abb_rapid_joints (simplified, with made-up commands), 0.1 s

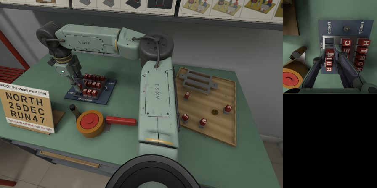R joints -2 105 -90 89 -75 90 -1, 603 407 881, 0 0 -100, 100 3 0, 21. Torso joints 609. Base. Head 12 49. Camera 232 16 1335, 64 14 -76, 21 -98 0
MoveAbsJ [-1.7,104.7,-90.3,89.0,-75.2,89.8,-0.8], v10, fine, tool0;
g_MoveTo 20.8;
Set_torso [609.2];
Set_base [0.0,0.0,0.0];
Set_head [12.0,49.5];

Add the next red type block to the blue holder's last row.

MoveAbsJ [-1.5,103.9,-91.1,89.7,-76.0,88.8,-0.4], v100, fine, tool0;
g_MoveTo 15.4;
